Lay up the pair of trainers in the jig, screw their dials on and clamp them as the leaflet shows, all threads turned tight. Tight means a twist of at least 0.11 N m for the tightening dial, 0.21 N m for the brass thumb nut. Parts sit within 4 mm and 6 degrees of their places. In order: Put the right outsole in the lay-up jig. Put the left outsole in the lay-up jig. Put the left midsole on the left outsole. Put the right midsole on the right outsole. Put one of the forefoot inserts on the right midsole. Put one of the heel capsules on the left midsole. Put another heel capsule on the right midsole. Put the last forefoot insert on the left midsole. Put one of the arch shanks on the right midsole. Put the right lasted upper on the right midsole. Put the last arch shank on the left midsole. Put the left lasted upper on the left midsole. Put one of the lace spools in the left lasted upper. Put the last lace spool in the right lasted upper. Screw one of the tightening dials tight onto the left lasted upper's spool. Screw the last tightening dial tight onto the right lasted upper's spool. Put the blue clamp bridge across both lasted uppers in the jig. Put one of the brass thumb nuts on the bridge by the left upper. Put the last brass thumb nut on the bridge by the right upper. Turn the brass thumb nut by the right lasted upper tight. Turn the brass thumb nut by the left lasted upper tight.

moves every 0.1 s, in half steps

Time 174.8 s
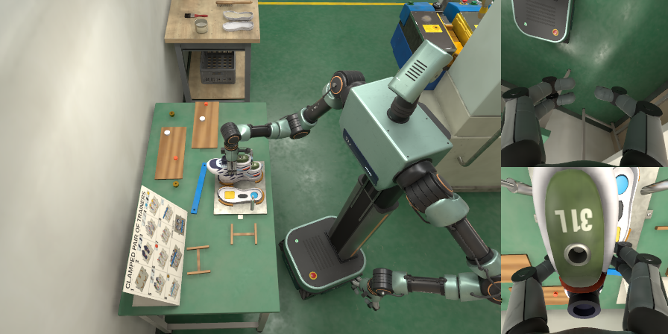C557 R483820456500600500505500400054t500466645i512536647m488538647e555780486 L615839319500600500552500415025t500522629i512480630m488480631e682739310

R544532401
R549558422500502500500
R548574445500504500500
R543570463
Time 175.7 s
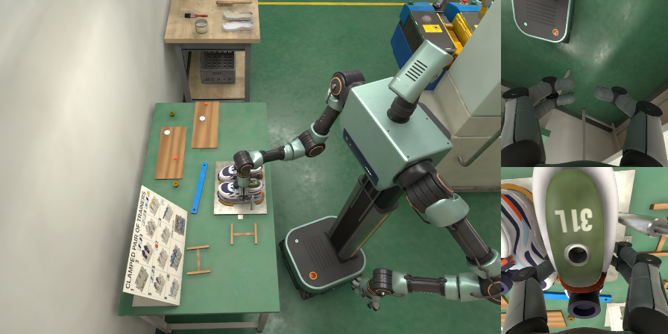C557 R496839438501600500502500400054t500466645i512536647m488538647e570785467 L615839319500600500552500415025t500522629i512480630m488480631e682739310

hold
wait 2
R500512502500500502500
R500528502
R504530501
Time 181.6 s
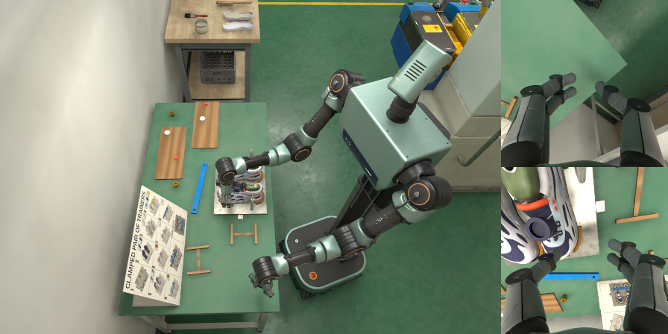C557 R478830424500600501493501400068t500457645i512542647m488543647e552776455 L515835327500600500566500425027t500525645i512480646m488481646e590776354

Lt500497500i500502500m500501500 B503497496
Lt500499501i500498501m500498501 B509490488
B517482478
B523475469
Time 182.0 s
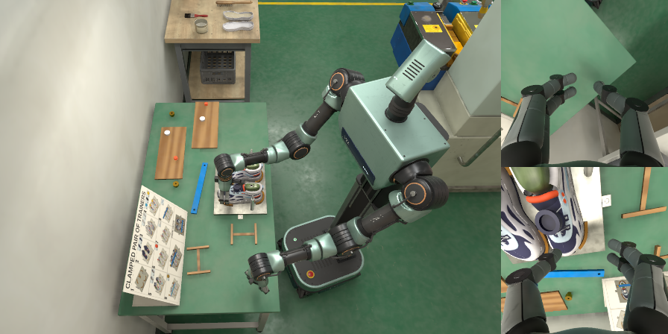C557 R476830428499600501491501400068t500457645i512542647m488543647e548776459 L511835330499600501564501423025t500522645i512481646m488480646e584776357

Li500499500 B529469462
B533463455
B539457448
B541453444
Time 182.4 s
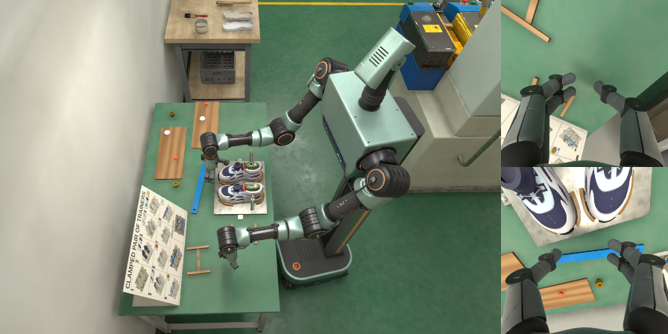C557 R458830459500600501477501403068t500457645i512542647m488543647e535776478 L479835358500600500553500415026t500522646i512479647m488480647e558775373

B545449438
B546446435
B546446436
B546445435
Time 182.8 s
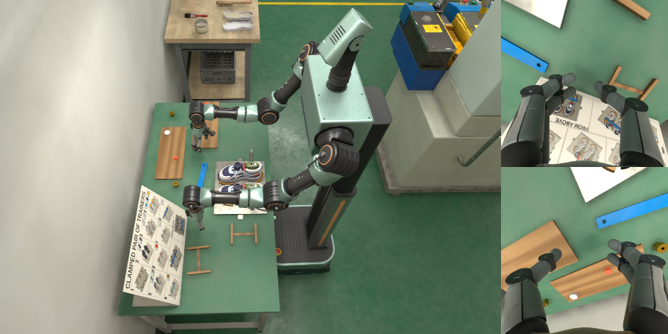C557 R441831504500600501460501408068t500457645i512542647m488543647e522776508 L444835401500600500537500407026t500522646i512479647m488480647e524776401

B546446435
B544449438
B543452441
B538457447
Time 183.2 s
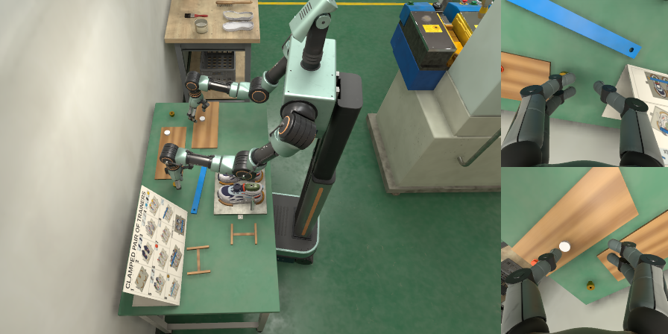C557 R434831551500600500444500417068t500457645i512542647m488543647e514776540 L418835449500600500519500402026t500522646i512479647m488480647e497776434

B535461452
B529468461
B524474468
B517481476
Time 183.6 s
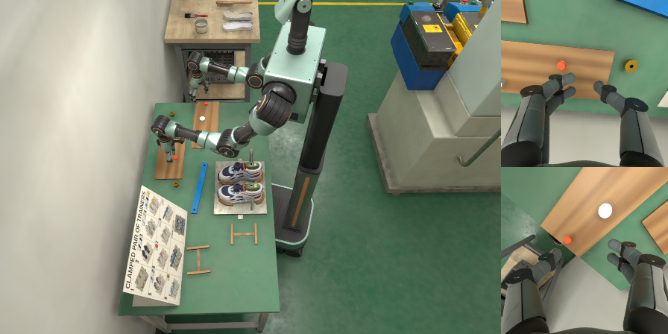C557 R434831583500600500434500424068t500457645i512542647m488543647e512776562 L405835483500600500507500400026t500522646i512479647m488480647e482776459

B511488485
hold
hold
hold
